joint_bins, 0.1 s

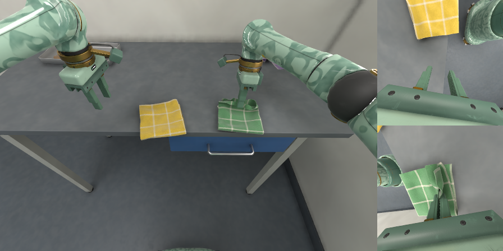R joints 88 16 -80 45 130 -124 -11, 590 -183 897, -27 4 -96, 96 -11 -27, 3. L joints 89 45 -73 96 128 -125 -7, 520 248 984, 0 0 -100, -98 19 0, 40. Torso joints 295. Base. Head 0 52. Camera 159 0 1324, 61 0 -79, 0 -100 0

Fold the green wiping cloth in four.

126 129 128 131 127 130 128 4 128 128 128 128 128 128 128 93 128 128 128 128 128 128
